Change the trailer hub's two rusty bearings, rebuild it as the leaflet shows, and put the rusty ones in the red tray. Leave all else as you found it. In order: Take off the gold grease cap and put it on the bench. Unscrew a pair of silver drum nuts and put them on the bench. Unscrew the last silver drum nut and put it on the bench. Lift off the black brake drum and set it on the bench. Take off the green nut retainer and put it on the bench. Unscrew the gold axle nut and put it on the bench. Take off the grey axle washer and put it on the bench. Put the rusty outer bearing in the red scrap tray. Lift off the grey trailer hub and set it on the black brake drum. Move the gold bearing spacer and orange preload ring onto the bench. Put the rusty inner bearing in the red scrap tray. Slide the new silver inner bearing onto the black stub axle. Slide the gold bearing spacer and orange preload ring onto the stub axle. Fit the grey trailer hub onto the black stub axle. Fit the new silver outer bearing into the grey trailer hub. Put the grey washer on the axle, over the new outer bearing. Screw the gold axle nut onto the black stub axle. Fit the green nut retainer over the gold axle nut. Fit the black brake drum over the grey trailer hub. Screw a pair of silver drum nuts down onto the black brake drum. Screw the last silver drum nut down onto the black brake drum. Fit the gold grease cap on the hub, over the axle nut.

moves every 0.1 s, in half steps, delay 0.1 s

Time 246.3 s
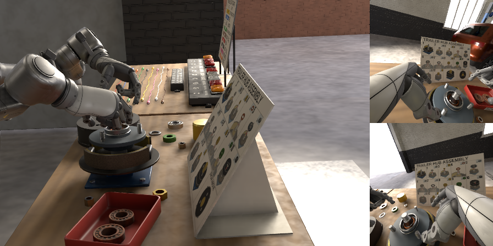C517 R454576504502571571600502495046t512508634i516594635m507547580r489543571e383550392 L454576551501570429400497496046t512492634i516406635m506453580r489456571e391577659

L499500501
hold
hold
L506504522501502499500i500502500
L518512545501504499500t501497500i500503500
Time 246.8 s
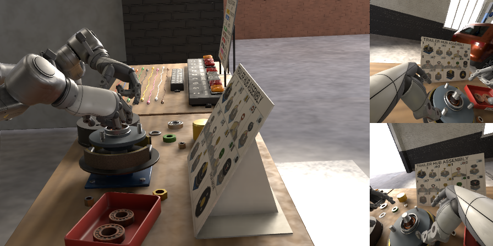C517 R454576505502571571600502495046t512508634i516594635m507547580r489543571e383550392 L454576551501570429400497496046t512492634i516406635m506453580r489456571e390577659

L532520574503508500500i500503500
L542524592504514498500
L548528603507516498500t500499500i500503500m500500499r500500499
L551528606507518498500t500501500i500501500m501500500r500501500
L549530605507518498500t499500500i500502500r500501500
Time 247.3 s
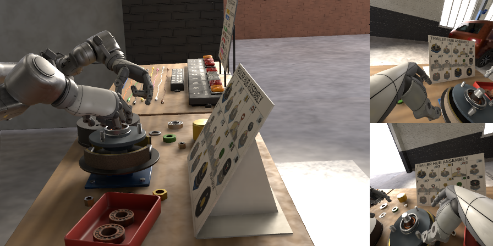C517 R454576505502571571600502495046t512508634i516594635m507547580r489543571e383550392 L463581569495573432400498505041t512489634i516410635m506453580r489456571e380574667

L549530605508518497500t500498500i500502500m500500499r500500499
L548530606508518497500t500499500i500499500m499500500r500499500
L548528606508518497500i500501500m500500499r500499500
L549530605508520497500i500498500m500500501r500500501
L551528603510520498500
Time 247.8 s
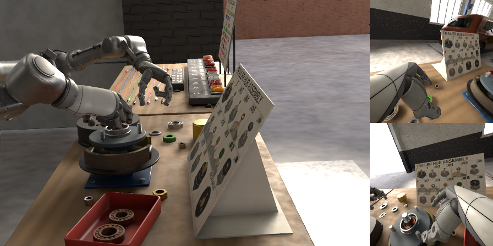C517 R454576505502571571600502495046t512508634i516594635m507547580r489543571e383550392 L475590597486577437402499521040t512489634i516411635m506453580r489456571e378572669

L549528602510518498500
L546528599510518498500
L542526589508514497500
L536522575507510498500
L526516557
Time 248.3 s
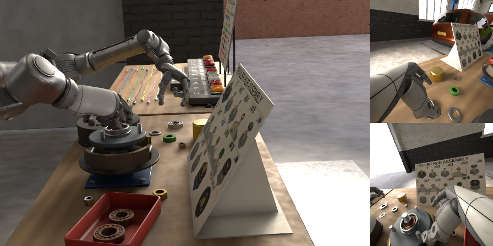C517 R454576505502571571600502495046t512508634i516594635m507547580r489543571e383550392 L488598623477580445407499537041t512489634i516410635m507453580r489457571e390573660

L517510541504502498500
L508504521
hold
L497496497503500500500
L497496497
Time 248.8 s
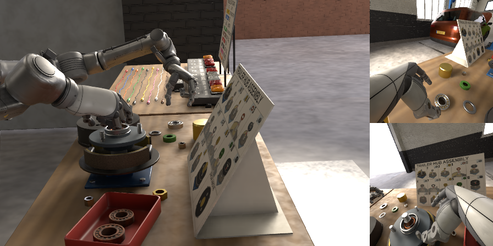C517 R454576505502571571600502495046t512508634i516594635m507547580r489543571e383550392 L492601633477581447408499539041t512489634i516410635m507453580r489457571e396571655

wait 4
L497498497
hold
hold
hold
L487510476
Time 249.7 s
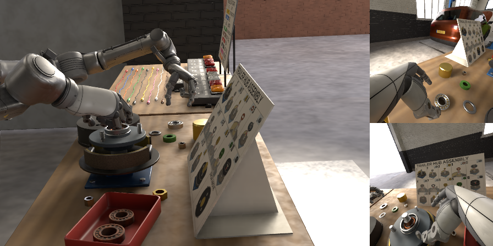C517 R454576505502571571600502495046t512508634i516594635m507547580r489543571e383550392 L492601632477582447408499539041t512489634i516410635m507453580r489457571e396571655

L478524454
L478544457
L485554475t500501500i500502500
L493556487t501497500i500505500
L497546494t501494500i500509500e503518494
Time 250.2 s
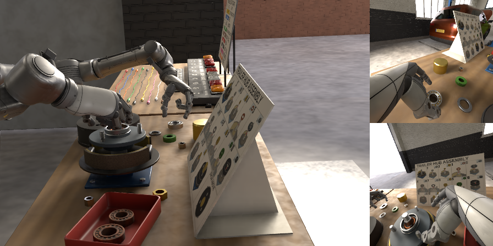C517 R454576505502571571600502495046t512508634i516594635m507547580r489543571e383550392 L489611625476582448408498539040t512489634i516411635m507453580r489457571e391578658

L499526499t502491500i500510500
Lt502491500i500505500
Lt500497500i500499500
Lt499500499i500505499m500500499r500500499
Lt499496499i501511498m500500497r500500497
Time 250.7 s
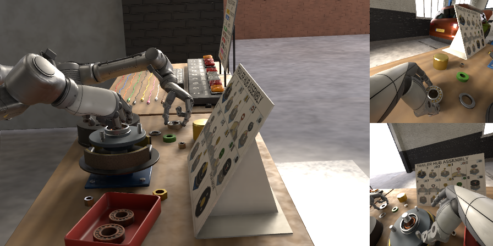C517 R454576505502571571600502495046t512508634i516594635m507547580r489543571e383550392 L489616625476582447408499539031t513482634i516417636m507453580r489457571e390580658

Lt500492499i502515498m500500496
Lt500489499i501512498r500500497
Lt501486498i501512498m500500497r500500497
Lt501485498i501512498m500500497r500500497
Lt501485498m500500497r500500497
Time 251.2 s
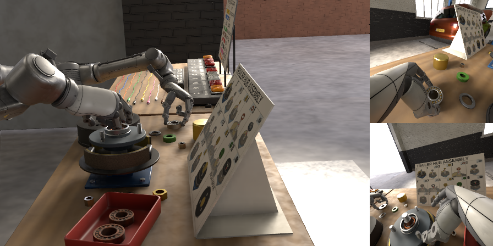C517 R454576505502571571600502495046t512508634i516594635m507547580r489543571e383550392 L489616625476582447408498539030t513484634i516422635m507453576r489457567e390580658

L497492497t501486499m500500497r500499497
L496468496t501487499i501513498m500500497r500499497
L494440489t501487498m500500497r500499497
L486410468500502500500t501487498m500500497
L477396443t501487498m500499497r500499498
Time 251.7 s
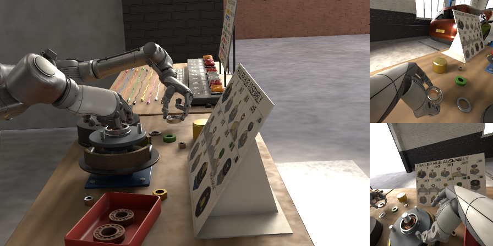C517 R454576505502571571600502495046t512508634i516594635m507547580r489543571e383550392 L488608623477582447408499539030t513483634i516421636m507453571r489455562e390578659

L470398419500504500500t501487498
L465410403t501487498m500499498r500498499
L462424392500504500500t501487498e501476501
L460432388t501487498e508476497
L459438384497504500500t501487498e514480491
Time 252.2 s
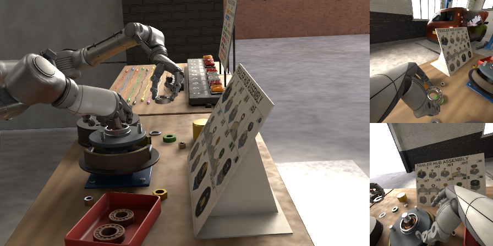C517 R454576505502571571600502496046t512508634i516594635m507547580r489543571e383550392 L480586601475582449409498541030t513483634i516421636m507452568r489453560e389570662

L456444381497504500500t501487498
L456450378t501487498
L456454378t501487498
L456460375500504500500t501487498
L456464375t501487498
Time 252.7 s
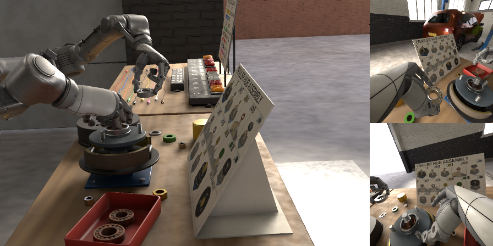C517 R454576505502571571600502495046t512508634i516594635m507547580r489543571e383550392 L469573570474582449410498543030t513483634i516421636m507452567r489453560e393566658

L456470375497504500500t500487498
L454474377t500487498
L456482381499502499500t500487498
L459490389500502500500t500487498
L468502412t500487498
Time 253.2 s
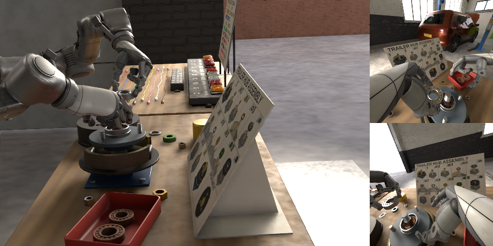C517 R454576505502571571600502495046t512508634i516594635m507547580r489543571e383550392 L459567539473582450411499545030t513483634i516421636m507452567r489453560e405564646

L476512438499502499500t500487498
L485524469t500487498
L493532490t500487498
L497534500t500487498
L499532501t500487498e494516506
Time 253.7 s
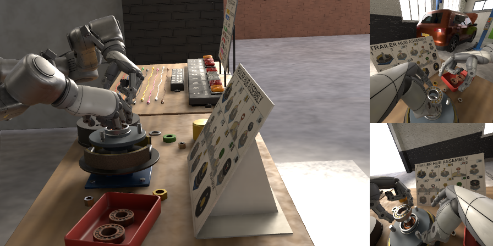C517 R454576505502571571600502495046t512508634i516594635m507547580r489543571e383550392 L455573527473582450411499546030t513483634i516421636m507452567r489453560e410567639

L499530501t500487498e494514506
L497528503t500487498
L497526503t500487498
L497526500t500487498i502514497
L497526500t500487498
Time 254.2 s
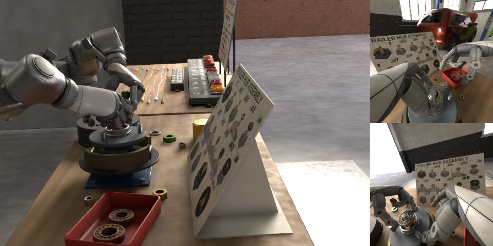C517 R454576505502571571600502495046t512508634i516594635m507547580r489543571e383550392 L455580528473582450411499546030t513483634i516421636m507452567r489453560e408571640

L497524500t500487498
Lt500487499i501513498
L497504497t500487499
Lt500487499i501512498
Lt500487498
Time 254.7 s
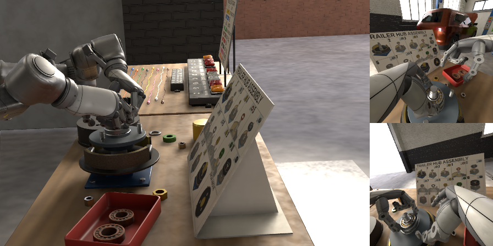C517 R454576505502571571600502495046t512508634i516594635m507547580r489543571e383550392 L455584528473582449411499546031t513484634i516422635m507452567r489453560e407574640

Lt500486498
Lt500486498
L497498500500500500500t500486499
Lt500486499
Lt500486498
Lt501486498
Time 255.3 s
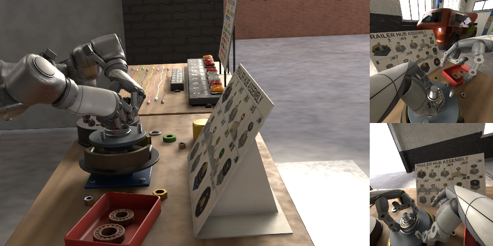C517 R454576505502571571600502495046t512508634i516594635m507547580r489543571e383550392 L455584528473582449411499546031t513484634i517422636m507452567r489453560e407574640

L497498500t501486498
Lt500487498
Lt500487498
Lt501487498
Lt501487499
L497500500t500494500i500506499
L497504497500498500500t500501500i500499500
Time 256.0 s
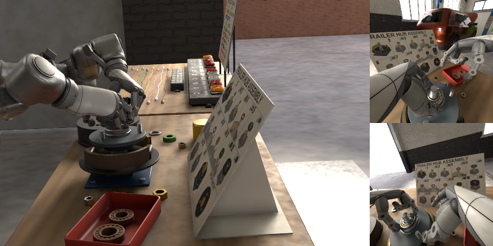C517 R454576505502571571600502495046t512508634i516594635m507547580r489543571e383550392 L455584528473582449411499546031t513484634i517422636m507452567r489453560e407574641

hold
hold
L497486500501500501500t500501500i500499500
L497458500501502501500t500501500i500498500
L497430500500502500500t499505500i500494500m500500501r500501501
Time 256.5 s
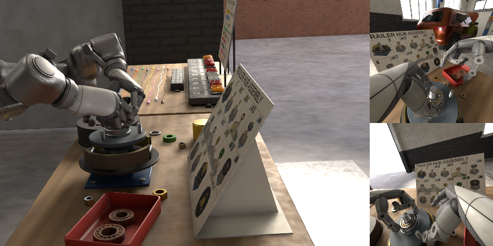C517 R454576505502571571600502495046t512508634i516594635m507547580r489543571e383550392 L455582528473582450411498546034t513486634i516420636m507452567r489453560e408573640

L497412500t499506500i500490500m500501506r500502505
L497416500t499504500r500501506
L499434501t500501500m500500506r500501506
L499460501t500498500m500500507r500501506
L499482501
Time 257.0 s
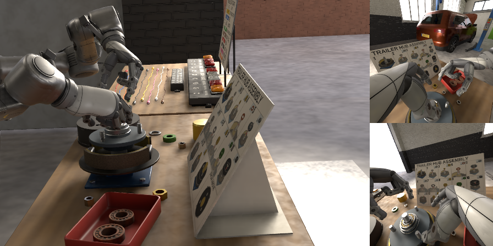C517 R454576505502571571600502495046t512508634i516594635m507547580r489543571e383550392 L454564527472582450411498547043t512491634i516410636m507452574r489455567e410562638

Lt500498500m500501505r500501503
Lm500500502
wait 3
L499500504
hold
hold
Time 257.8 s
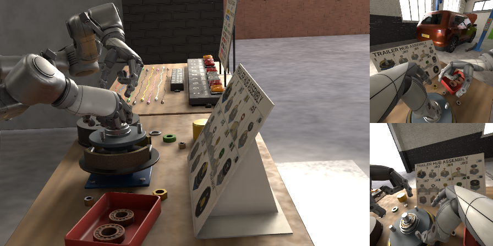C517 R454576505502571571600502495046t512508634i516594635m507547580r489543571e383550392 L455563528472582450411498547041t512489634i516410636m507453580r489456571e410561638

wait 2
Lt500502501i500496501
Lt499509501i500489501
Lt497516500i500483499
Lt497518499i500483498
Lt498513498
hold
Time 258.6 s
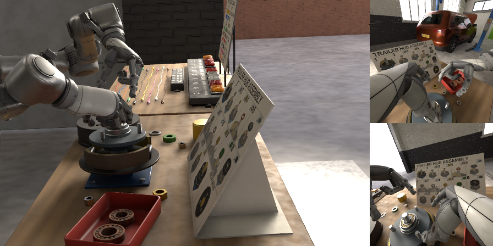C517 R454576505502571571600502495046t512508634i516594635m507547580r489543571e383550392 L455563528472582450412498547064t510504634i516393635m507453580r489456571e410561638

hold
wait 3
L499500504t500498501i500503501
L503510525501502499500t501494501i500508501
L508524552504506496500t502490501i500511501
L513538582510514490500t502490500i500511500
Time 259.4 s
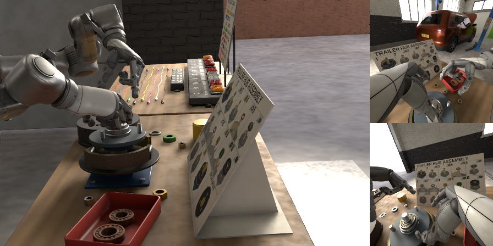C517 R454576504502571571600502495046t512508634i516594635m507547580r489543571e383550392 L455565531472583451412499547068t509508634i516394636m507453580r489456571e410561639

L520548601515520484500t501493500i500510499
L521554611519526480500i500510496
L521556614522528480500t501498499i500510493
L521556614522528480500t501494499i500510490
L521556614522526480500t502491496i500504495
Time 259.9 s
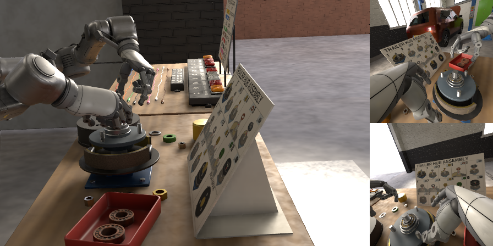C517 R454576505502571571600502495046t512508634i516594635m507547580r489543571e383550392 L461579558478592469423503564049t511498634i516412630m507453580r489456571e400565652

L521556614522526477500t502490493i500504495
L520556613523526478500t503490490
L520558613523528478500t501493496i500502499e470504526
L520558610522528480500t500496501i501505498m500500498r500500499
L520552601519522483500t500500499i500500499m500500501r500500501
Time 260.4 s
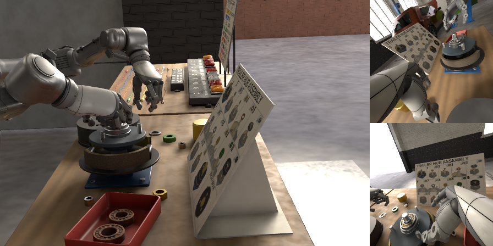C517 R454576505502571571600502495046t512508634i516594635m507547580r489543571e383550392 L468594588492599490441503581031t514483625i516417624m507453580r489456571e389568661

L516544590514516485500t500499497m500500501
L512532569508510491500t500497498i500501500m500501500r499500500
L507522548506506497500t500500499i500499501m499500500r499500500
L505512524504502498500i500500501m500500499r500500499
Lt500500498i499498501m500500501r501500500
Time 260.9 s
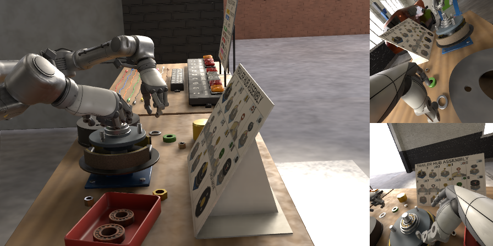C517 R454576505502571571600502495046t512508634i516594635m507547580r489543571e383550392 L472604607500600499451500587029t514481624i517419623m506453580r489456571e384570665

hold
Li500499500
hold
L497498500
L497500500
L496518502
L494538503
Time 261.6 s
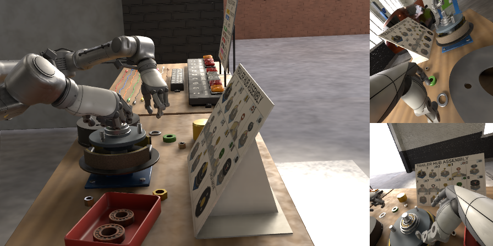C517 R454576505502571571600502495046t512508634i516594635m507547580r489543571e383550392 L472604608500600500451500587029t514481622i516417624m507453581r490456571e383570666

L494552503
L499554501
L499548499
L499536499t500499500i500502500
L497520500t501495500i501505500
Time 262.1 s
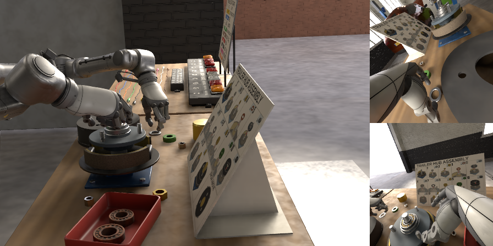C517 R454576505502571571600502495046t512508634i516594635m507547580r489543571e383550392 L472616608500600500451500587029t514481622i516417624m507453581r490456571e382576666

L497506500500498500500t501492500i501508500
Lt502490500i501510500
Li500505500
Lt500500499i500501499
Lt500497499i501505498m500500498r500500499
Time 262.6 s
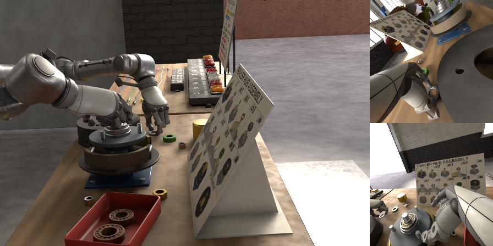C517 R454576505502571571600502495046t512508634i516594635m507547580r489543571e383550392 L471619608500600500450500587018t516474623i517425624m507453581r490456571e381577666

Lt500497499m500500497r500500497
Lt500495499i501505499m500500496
Lt500495499m500500497r500500497
Lt501494499i501506499m500500497r499499498
Lt501493498i501507498m500500497r499499497
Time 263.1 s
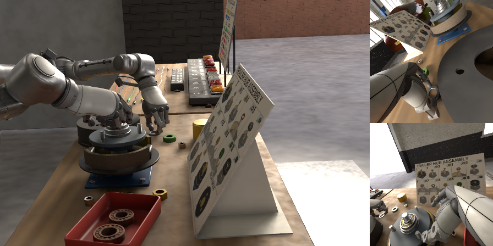C517 R454576505502571571600502495046t512508634i516594635m507547580r489543571e383550392 L471619608500600500450500587018t516474622i518426623m507453577r490456568e381577666

hold
Ri500497500 L499498499t501491498i501508498m500500497r500499497
R499498499500498500500t500504500i500494500 L499486499t501490498i502509497
Rt501507500i500491500 L497470497t501490498i502510497m500500497r500499498
Rt501510500i500490500 L497440489500496500500t501494499i501507498m500499497r500499497
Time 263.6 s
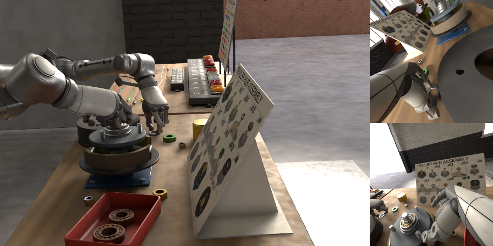C517 R454576505502571571600502496044t512508634i516591635m507547580r489543571e383550392 L471618608499600500450500587017t516474622i518427624m507453572r489455564e382577666

Rt501509500i500495500 L492416476500492500500t500495499i500506498e508462500
Rt501508500i500495500 L487400452500486500500i500505498m500499498e515454495
Rt499499500m500500499r500500499 L483398428500482500500t501494498i501506498
Rt499498500i500496500m500500498r500501498 L479406411500480500500t501493498i501507498m500499499
Rt500498500i500499500m500500501r500501500 L478416402500480500500t501491498i502508497
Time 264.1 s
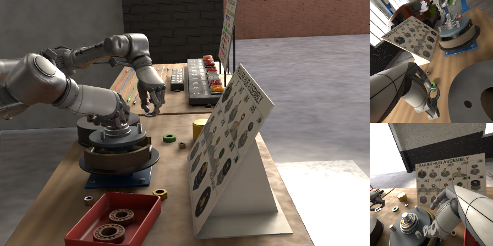C517 R454575505501571571600502496028t514520634i516581635m507547580r489543571e383549392 L469598599500600500442500582018t516474622i517427624m507452569r489454561e384568665

Rt501504500m500500501r500500501 L476426395500482500500t501490498i502509497
Rt500503500i500497500m500500501r500499500 L473434389499482499500t501489497i502511496m500500499
Rt500501500i500499500r500499501 L472442385499482499500t501488497i501512495
Rt500501500 L471448382499482499500t501488497
Rt500502500i500501500 L473454380500482500500t501488496
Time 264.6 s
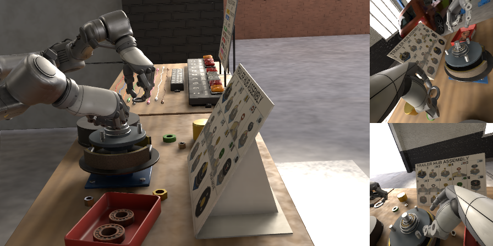C517 R454576505501571571600502496026t514520634i516579635m507547580r489543571e383550392 L464580572500600500429500571018t516473622i518427624m507451568r489454561e396561656

R501500499499498499500 L471460379500480500500t501488497
R515514493490492496500 L470466378499478499500
R532528486479486493500 L471474379499480499500
R550542482460474490500 L475486393499484499500
R563552480444462486500 L479500414500488500500
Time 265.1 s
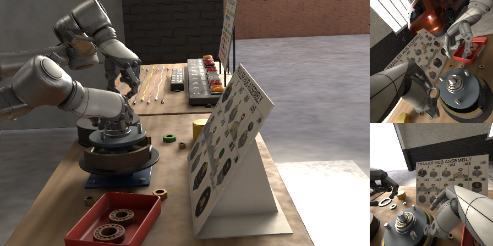C517 R457579503499576565600499502025t514522634i516579635m507547580r489543572e385549393 L457571541500600500418500557018t516473623i517427624m507451568r489454561e412555635

R567556481436456483500 L484514444500492500500
R566556480436456480500 L491524472497496500500t501488496
R559552481440458482500 L494532492497498500500t501488496
R551546485449464484500 L497534500t501492498i502508497r500499499
R541538486463476490500 L497530500t500495499i501505498
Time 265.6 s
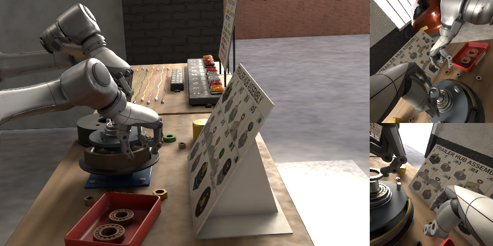C517 R474594495496598519592497539025t514522634i516580635m507547580r489543572e397543405 L454575528500600500414500551018t516473622i517427624m507451568r489454561e418556624

R531530488477486492500 L497528500e500514503
R517516491 L497526500m500500501r500501501
L499522501
L496514502
hold
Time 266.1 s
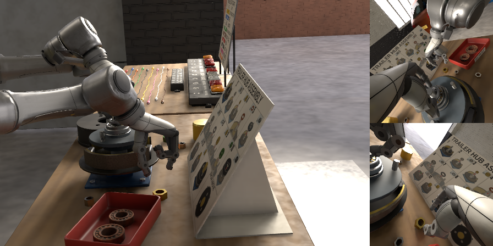C517 R481601492499600500586500551025t514522634i516580635m507547580r489543572e402544410 L454582527500600499414500551018t516474623i518427623m507451568r489453560e417560625

hold
Lt501494498i501507498
Lt501492498i501508497r500500499
Lt501491498i502509497m500500499
R499502501500502500500 Lt500493499i501507498
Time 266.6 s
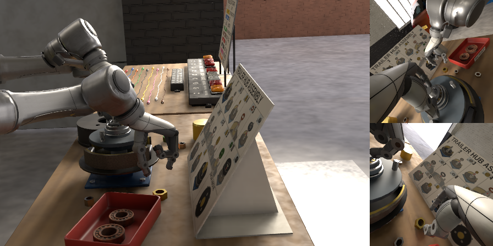C517 R481601492500600500586500551025t514522634i516580635m507547580r489543572e402544410 L454583528500600499414501551018t516473622i517427623m507451568r489454561e417561625

R497520500500512500500 L499502501501498501500t500498499i500503499m501500500r500500501
R499540499500524500500e510518510 Lt500501500i499500500m500500501r500500501
R499552499500522500500e510530507 Li500499500
R499552501499512499500t500502500i500499500e509532505 L497498500t500501500i500498500
R496548502t501505500i500495500 Lt500502500
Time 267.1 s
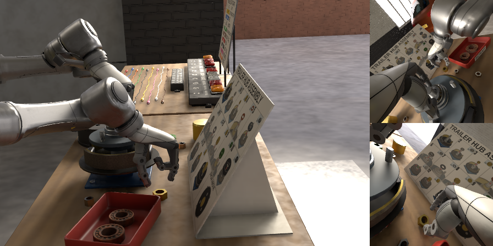C517 R481609492499600500592500539025t514522634i516580635m507547580r489543572e403548411 L454583528499600500414500550019t516474622i517426623m507451569r489454561e417560625

R497540500500502500500t501508500i500492500 L497494500t499504500i499496500m500501503r500501503
R499520501t501505500i500490500 L497474500t499507500i499493500m500501506r500502505
Rt501504500i500495500 L497454500i499493500m500501508r500501506
Rt500499500i500499500 L497438500500502497500m500500506r500501506
Rt500506499i500495499r500501499 L499436504t500501500m500500505r500501505
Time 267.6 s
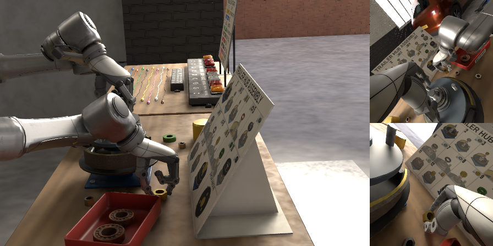C517 R481616492500600500593500538015t515528634i516572636m507547580r489543572e403553411 L454577527500600500414500550029t515481622i516418623m507453576r489456567e418558624

Rt501511497i501490497m500500497r500500497 L505446513500500500500m500500503
Rt501515496i502486496 L511468527
Rt501514496m500500496r500500497 L523494552m500500501r500500501
Rt501514496i502486496m500500497r500500497 L535520577
Rt501514497m500500497r500500497 L542538595
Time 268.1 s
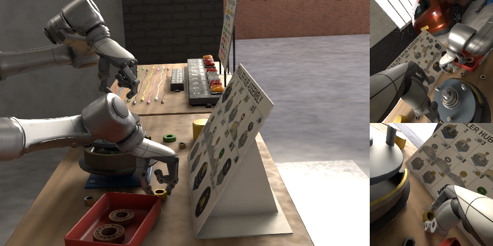C517 R481616492500600500593500538013t515530634i517571635m507547576r489543568e404553411 L457570535500600500414500551030t514481622i516417623m507453580r489457571e416552627

Rt501514497m500500497r500500497 L545550601
Rt501514497m500500497r500501497 L545556601
Rt501514496m500500497r500501497 L545556598
Rt501514496m500500497r500501497 L545556598
Rt501514496m500500497r500501497 L544558596
